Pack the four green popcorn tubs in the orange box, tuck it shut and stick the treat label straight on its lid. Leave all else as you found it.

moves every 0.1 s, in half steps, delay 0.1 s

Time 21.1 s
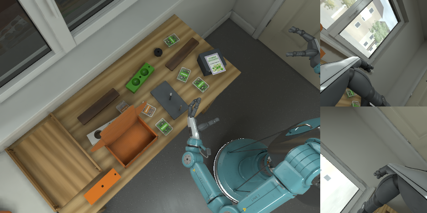C572 R640717389405502530530499595096t515488623i521606624m504606625e725769330 L564765333570499571569523432096t515512623i521394624m504394625e577741227

hold
B502500504
B507501513
B514502526
B520504538
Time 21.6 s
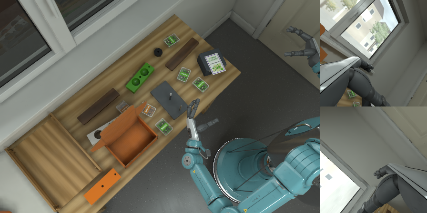C572 R637717389404502527527499596096t515488623i521606624m504606625e723769332 L562764331568499573571523434096t515512623i521394624m504394625e577741226

B526505550
B531506559
B535507566
B537508571
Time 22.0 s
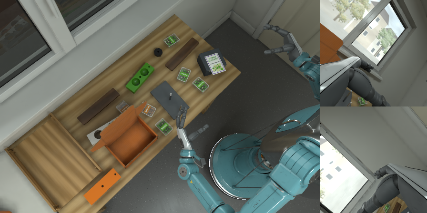C572 R613717391401502512512499599096t515488623i521606624m504606625e709769347 L549764322556499583581523446096t515512623i521394624m504394625e580741221

B539508574
B539508575
B538508573
B535508568
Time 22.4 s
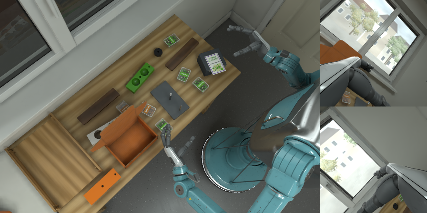C572 R579717387401502489489500599096t515488623i521606624m504606625e684769366 L533765305536499593591523466096t515512623i521394624m504394625e586741214

B532507561
B527506553
B522504542
B516503531
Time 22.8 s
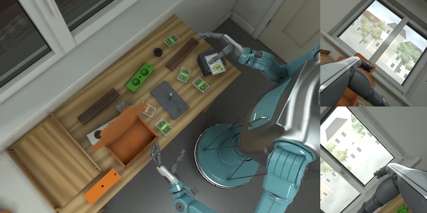C572 R554717379404503471471500596096t515488623i521606624m504606625e659769377 L522765290518499598596523482096t515512623i521394624m504394625e592741209

B510501518
hold
hold
hold
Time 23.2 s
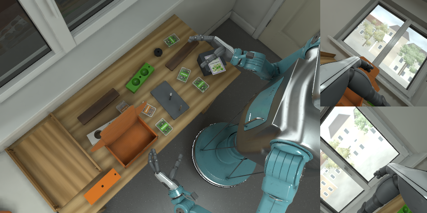C572 R547717376406503467467500594096t515488623i521606624m504606625e650769379 L520765286514499599596523487096t515512623i521394624m504394625e594741208

hold
hold
hold
hold
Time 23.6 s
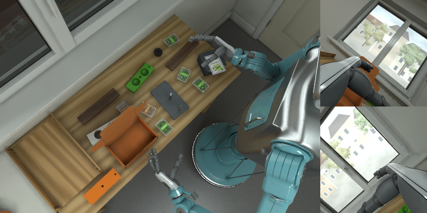C572 R548717376406503467467499594096t515488623i521606624m504606625e651769379 L521765286514499599596523487096t515512623i521394624m504394625e594741208

L504504516497500500500t500499500i500501500m500501500
L507508534492502500500t500496501i500505501m500505500
L513514561484502501500t500496501i500506501
L519520583479502503500t500494501i500505501m500505500
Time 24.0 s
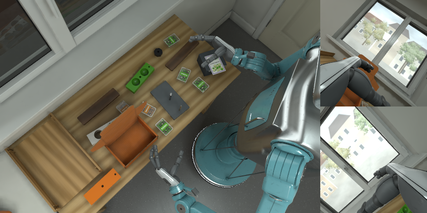C572 R548717376406503467467499594096t515488623i521606624m504606625e651769379 L522766290515503599596522485096t515510624i521398625m504397625e594742208

L523524596477504502500t500495501m500501500
L522524599476504500500t500488502i500507501m500503500
L522522602473504500500t500498500i500501500m500501500
L524522600474504502500t500492501i500504501m500504500
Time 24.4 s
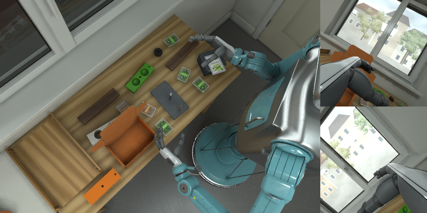C572 R548717376406503467467499594096t515488623i521606624m504606625e651769379 L527772311517520597596520479083t515500625i521405626m504400625e590745212

L524524600474504502500t500505499i500497499m500501500
L522526602474502502500
L522524602474502502500
L522524602474504502500
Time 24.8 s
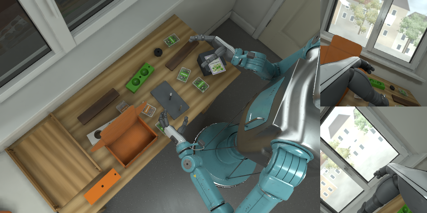C572 R548717376406503467467499594096t515488623i521606624m504606625e651769379 L532777332519537591595517473086t515503625i521403625m504402625e580748219

L522524602473504500500e423508567
L521524600473504500500e428508579
L524524600474504502500e441512589
L525526602474504502500
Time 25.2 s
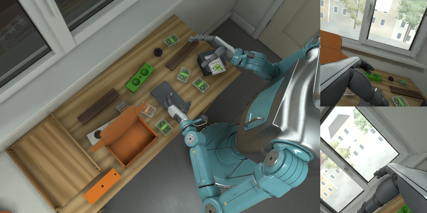C572 R548717376406503467467499594096t515488623i521606624m504606625e651769379 L536783353521553582594512468087t515504625i521402625m504402625e566751234

L524524603474504502500
L522524602474504502500
L522524602474504502500e478502618
L524524603474504502500e484494622
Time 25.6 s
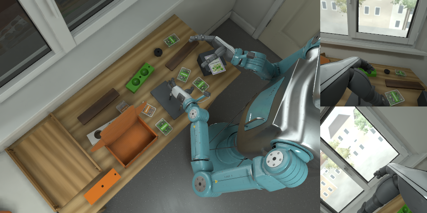C572 R548717376406503467467499594096t515488623i521606624m504606625e651769379 L542789375522568570593507463087t515504625i521402625m504402625e558754256

L522524602474504502500e494488624
L521522594476502500500e505484618
L517516572482502501500
L512510546490502501500
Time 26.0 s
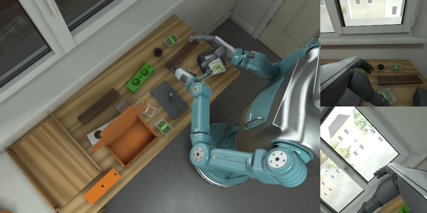C572 R548717376406503467467499594096t515488623i521606624m504606625e651769379 L546794395523579557592501460087t515504625i521402625m504402625e557752282

L506506522494500500500
hold
hold
hold
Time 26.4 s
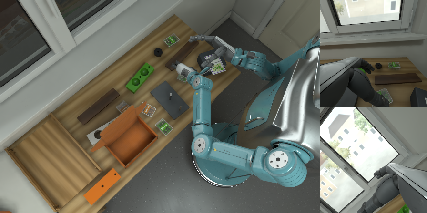C572 R548717376406503467467499594096t515488623i521606624m504606625e651769379 L548796399524581553592500460087t515504625i521402625m504402625e558751290

R500504500e496502520 L500506500e514516498
R500518500e490508555 L501518501e540550499
R499536501e485520579 L501536501e559578500
R499550501e490532558 L500550500e566586504
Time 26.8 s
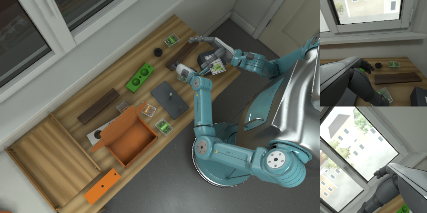C572 R548720376406503467467499594096t515488623i521606624m504606625e650770384 L548798399524581554592500460087t515504625i521402625m504402625e562755290

R499554501e500542521 L499556499e565580509
R500548500e503544503 L499550499e556570511
R501544499e500544500 L500544500e552562512
R501534499e492544500 L500534503e549558515
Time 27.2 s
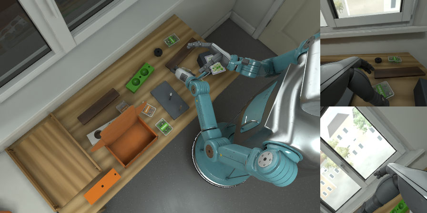C572 R548731376406502467467499594096t515488623i521606624m504606625e650778392 L548809399524581553592500460087t515504625i521402625m504402625e575772292

R500520500e484536501 L500518500e547548516
R500504500 Le535524512
R501498499
hold
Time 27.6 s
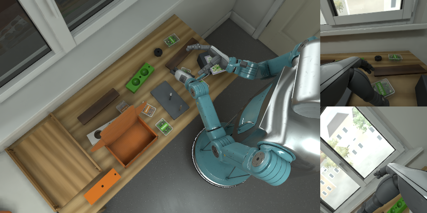C572 R548734376406502467467499594096t515488623i521606624m504606625e647785392 L547813399524581554592500460087t515504625i521402625m504402625e584781295

hold
L501504501i500501500m500501500
L501510501t500494500i500506500m500506500
L503520506t500489500m500511500e490498498
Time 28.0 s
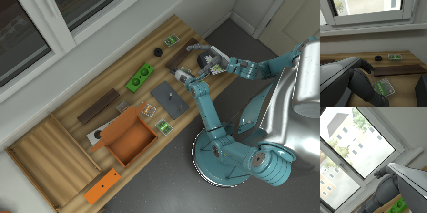C572 R548734376406502467467499594096t515488623i521606624m504606625e648785392 L548813399524581554592500460087t515504625i521403625m504403625e584781295

L504534510i500506500m500505500e482496498
L504544510501500501500t500497500i500506500m500505500e480494499
L504544510t500499500i500503500m500502500e481494503
L504538510t500489500i500508501m500505500e483492505
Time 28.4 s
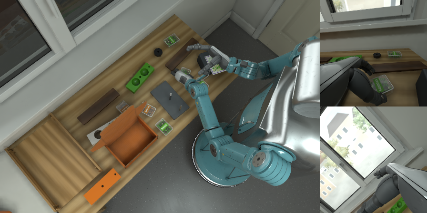C572 R548734376406502467467499594096t515488623i521606624m504606625e648785392 L548821401523581554592500460069t515495625i521411625m504411625e581780295

L502524509t500499500i500502500m500501500e486494505
L501514504t500492500i500507500m500504500e489496502
Lt500505500i500497500m500499500
hold
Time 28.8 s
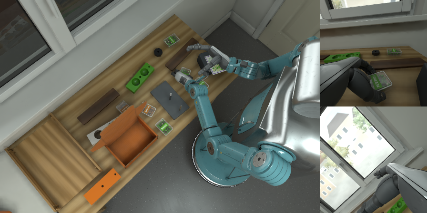C572 R548734376406503467467499594096t515488623i521606624m504606625e648785392 L549825402523581554592501460058t515488625i521417625m504415625e578779296

hold
hold
Rt500502501i500498501m500497500 Lt500499500i500501500m500503500
Rt500505501i500495501m500495500 Lt500497500i500503500m500505500
Rt500504501m500495500 Lm500505500
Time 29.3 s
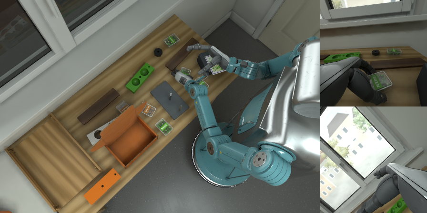C572 R548734376406502467467499594096t515489623i521604625m504605625e648785392 L549825402523581554592501460064t515493625i521413626m504415625e578779296

Rt500505500i500495500m500495500 Lt500497500i500504500m500505500
Rt500505501i500498501m500499500 Lt500497500m500505500
Rt500509501i500495501m500498500 Li500504500m500505500
Rt499500500i500499500 Lt500497500i500504500m500505500
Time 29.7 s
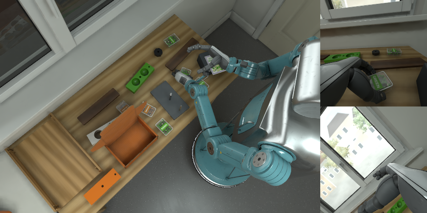C572 R548734376406502467467499594089t515496625i521599626m504600625e648785392 L549825402523581554592501460056t515490625i521418626m504421625e578779296

Rt500498499 Lt500502500i500504500m499500500
Li500505500m500499500
Rt500498500 Li500505500
Li500506500
